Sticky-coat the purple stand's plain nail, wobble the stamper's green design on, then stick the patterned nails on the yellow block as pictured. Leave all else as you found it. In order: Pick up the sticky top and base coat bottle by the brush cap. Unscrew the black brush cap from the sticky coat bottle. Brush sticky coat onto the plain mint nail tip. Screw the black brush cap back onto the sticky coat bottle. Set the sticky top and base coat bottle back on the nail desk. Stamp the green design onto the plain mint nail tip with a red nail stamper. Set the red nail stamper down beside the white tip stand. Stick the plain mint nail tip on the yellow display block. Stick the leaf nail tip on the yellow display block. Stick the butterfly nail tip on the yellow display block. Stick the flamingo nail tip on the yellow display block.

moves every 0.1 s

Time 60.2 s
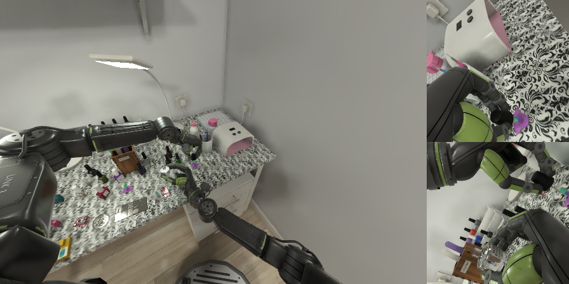C542 R454620338403486519518513598030t516522624i524567625m507567625r490543556l478542551e558626263 L477626361493600499424494436015t515471624i524443625m507441625r490457556l478458551e401558305 E507542

L501504499
L500501498501500499500
hold
hold
hold
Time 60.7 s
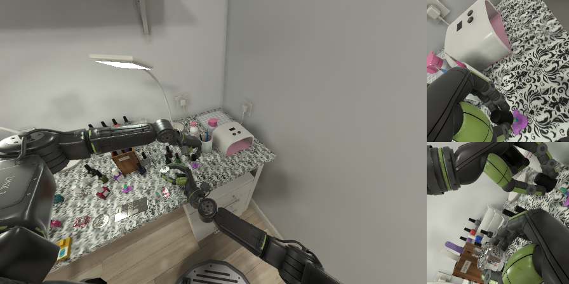C542 R454620338403486519518513598030t517522624i524567625m507567625r490543556l478542551e558626263 L477627361495600500424496436015t515471624i524443625m507441625r490457556l478458551e400560304 E507542

hold
hold
L501499500
hold
hold
